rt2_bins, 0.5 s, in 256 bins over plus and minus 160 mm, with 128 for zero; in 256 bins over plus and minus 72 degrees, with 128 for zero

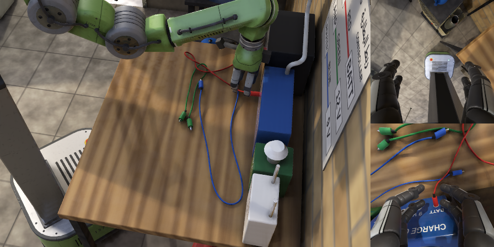R 487 -442 84, -1 1 -100, 82 57 0, 30, tips 18 -23 147, 18 23 146, -18 24 146, -18 -24 147. L 371 117 137, 0 0 -100, 0 -100 0, 126, tips 18 74 147, 18 -74 147, -18 -74 147, -18 74 147. Base. Camera -70 -1006 934, 33 51 -80, 83 -56 -1

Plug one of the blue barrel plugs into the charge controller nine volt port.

0 91 132 130 130 128 52 194 128 128 128 128 128 128 128 128 128 128 128 128 128 128 128 128 128 128 0 128 128 128 128 128 128 128 128 128 128 128 128 128 128 128
